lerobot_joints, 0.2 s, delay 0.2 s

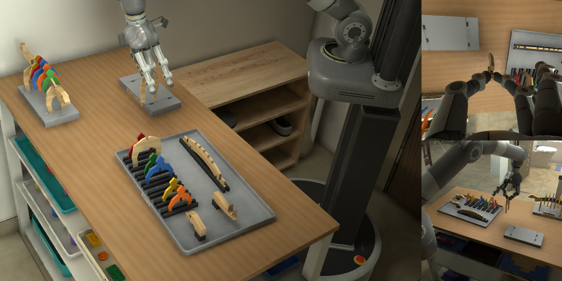R joints -6 50 18 64 -39 93 -134, 681 188 214, -17 -1 -99, -62 78 10, 0, tips 0 -13 176, 30 98 175, 0 11 178, -30 98 175. Torso joints 790. Camera 418 1649 1127, 2 -79 -62, -99 -10 9
{"j1.pos": -6.2, "j2.pos": 49.7, "j3.pos": 18.0, "j4.pos": 64.1, "j5.pos": -38.7, "j6.pos": 92.5, "j7.pos": -134.2, "grip.pos": 0, "thumb_x.pos": 0.0, "thumb_y.pos": -12.5, "thumb_z.pos": 175.6, "index_x.pos": 30.3, "index_y.pos": 98.4, "index_z.pos": 175.3, "middle_x.pos": 0.0, "middle_y.pos": 10.7, "middle_z.pos": 177.9, "ring_x.pos": -30.3, "ring_y.pos": 98.4, "ring_z.pos": 175.3, "t1.pos": 789.5}

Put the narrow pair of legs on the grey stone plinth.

{"j1.pos": 0.7, "j2.pos": 53.2, "j3.pos": 16.2, "j4.pos": 59.4, "j5.pos": -40.7, "j6.pos": 94.4, "j7.pos": -144.8, "grip.pos": 0, "thumb_x.pos": 0.0, "thumb_y.pos": 0.5, "thumb_z.pos": 169.7, "index_x.pos": 30.3, "index_y.pos": 98.3, "index_z.pos": 175.3, "middle_x.pos": 0.0, "middle_y.pos": -10.9, "middle_z.pos": 167.0, "ring_x.pos": -30.3, "ring_y.pos": 98.3, "ring_z.pos": 175.3, "t1.pos": 789.5}
